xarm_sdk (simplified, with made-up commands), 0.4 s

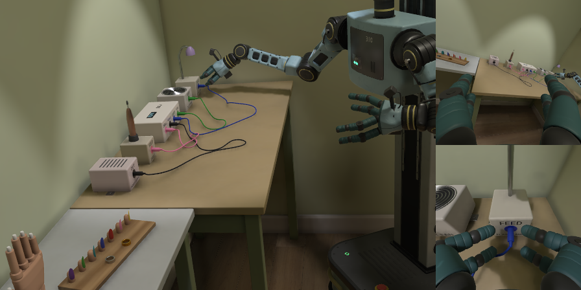R 468 -755 861, 75 -40 -53, -47 -88 0, 33, tips 19 -25 110, 19 25 110, -19 26 110, -19 -25 110. L 385 365 1017, 71 -70 -7, -65 -69 32, 112, tips 19 66 131, 19 -66 131, -19 -66 131, -19 66 131. Base. Camera 1050 1565 1528, -24 -90 -38, -95 30 -11
right.set_servo_cartesian([467.8, -755.2, 861.2, -179.9, -58.0, -28.4])
right.set_gripper_position(254)
right.move_thumb(18.6, -25.0, 110.4)
right.move_index(18.6, 24.6, 110.2)
right.move_middle(-18.6, 25.6, 110.2)
right.move_ring(-18.6, -25.2, 110.3)
left.set_servo_cartesian([385.0, 365.1, 1017.2, 102.7, -70.9, 33.4])
left.set_gripper_position(850)
left.move_thumb(18.6, 66.1, 131.0)
left.move_index(18.6, -66.1, 131.0)
left.move_middle(-18.6, -66.1, 131.0)
left.move_ring(-18.6, 66.1, 131.0)
base.move(0.0, 0.0, 0.0)

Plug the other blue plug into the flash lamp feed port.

right.set_servo_cartesian([449.4, -745.3, 881.9, -179.9, -58.0, -28.4])
right.set_gripper_position(267)
right.move_thumb(18.6, -25.6, 110.4)
right.move_index(18.6, 25.7, 110.2)
right.move_middle(-18.6, 26.4, 110.2)
right.move_ring(-18.6, -25.9, 110.2)
left.set_servo_cartesian([384.9, 365.2, 1017.2, 102.6, -70.9, 33.4])
base.move(0.1, -0.2, 0.0)
